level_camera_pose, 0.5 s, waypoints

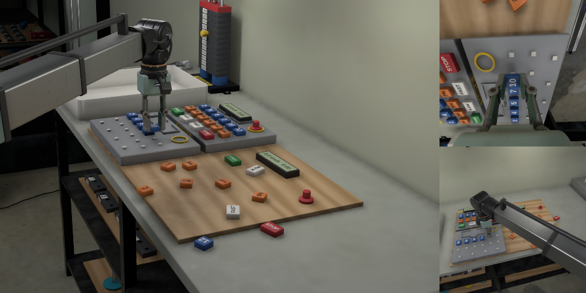R -151 535 1523, 0 100 0, -91 0 -42, 26. Base. Camera 618, 1 36 93, 100 -3 0
R462634631500600500409500458026 B500500500

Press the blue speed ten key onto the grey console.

R462639631500600500409500458000
